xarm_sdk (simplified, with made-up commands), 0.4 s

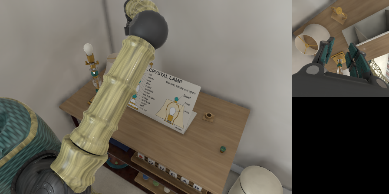R 852 78 309, -1 0 -100, -70 -71 0, 43. Base. Camera 30 -544 943, 58 40 -71, 54 -84 -3
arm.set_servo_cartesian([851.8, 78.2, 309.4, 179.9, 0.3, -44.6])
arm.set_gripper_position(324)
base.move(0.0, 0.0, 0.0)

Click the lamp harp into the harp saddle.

arm.set_servo_cartesian([917.3, 49.3, 240.8, 180.2, -0.1, -50.7])
arm.set_gripper_position(303)
base.move(0.0, 0.1, 0.0)
